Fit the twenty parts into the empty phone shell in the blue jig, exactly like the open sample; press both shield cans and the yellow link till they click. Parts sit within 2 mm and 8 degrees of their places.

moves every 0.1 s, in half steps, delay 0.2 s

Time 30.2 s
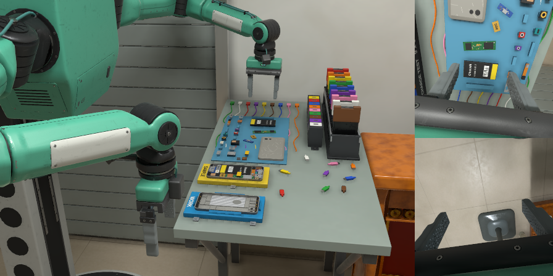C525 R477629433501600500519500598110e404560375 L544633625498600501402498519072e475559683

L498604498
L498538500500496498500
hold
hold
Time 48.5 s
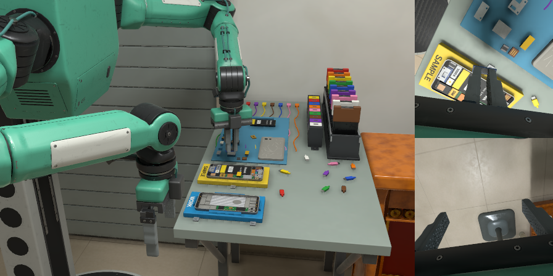C525 R477629433501600500519500598110e404560375 L514649560499600501595500531009e507566651

L453500382498424500500e531548386
L453500382500424500500e523550382
L453502384500424500500e513550380
L457508398498432500500e503544394
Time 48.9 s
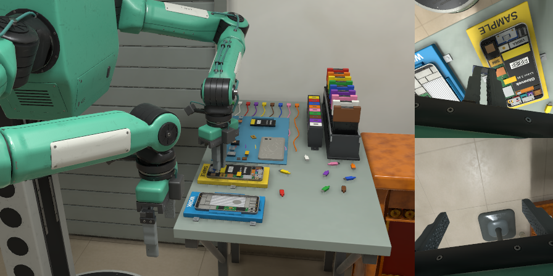C525 R477629432501600500519500598110e404560375 L504649535500600501565499576009e517575627

L465516416498444500500
L477526444498462500500
L484532468500478500500
L492522488500490498500
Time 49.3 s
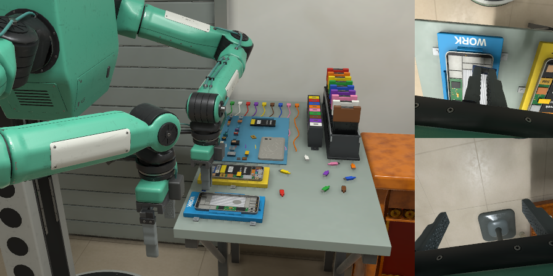C525 R477629432501600500519500598110e404560375 L496652513499600501524499597009e518584604

hold
L500498502498500500500
hold
hold
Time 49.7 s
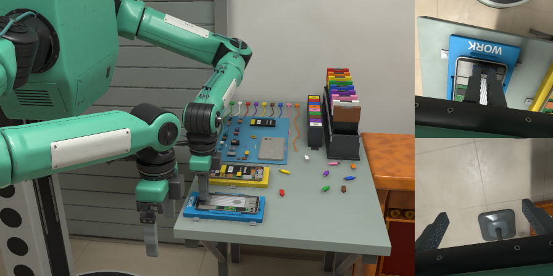C525 R477629432501600500519500598110e404560375 L495656510500600501517499598009e516589599

L498500504
L500502504
L500506502
L500508502
